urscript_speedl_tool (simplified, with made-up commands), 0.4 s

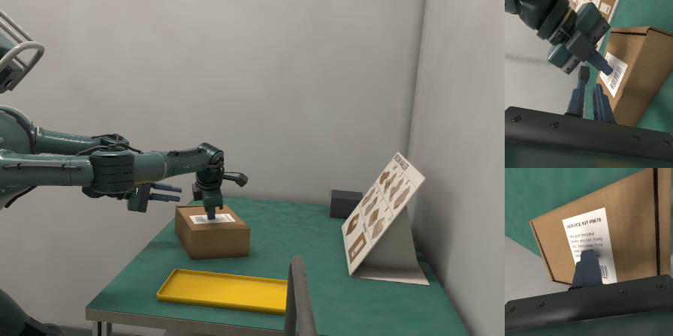R -89 397 1370, 3 85 53, 27 50 -82, 0. L -183 340 1348, 94 16 30, -15 99 -4, 14. Base. Camera 1251, 1 19 98, 100 -6 0

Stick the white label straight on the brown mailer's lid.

right: speedl(in_tool([0.005, -0.012, -0.119, -0.04, 0.01, 0.00]), a=5)
right: rq_move(230)
left: speedl(in_tool([-0.098, -0.052, -0.025, 0.00, 0.00, 0.00]), a=5)
left: rq_move(162)
set_base([0.000, 0.000, 0.000])
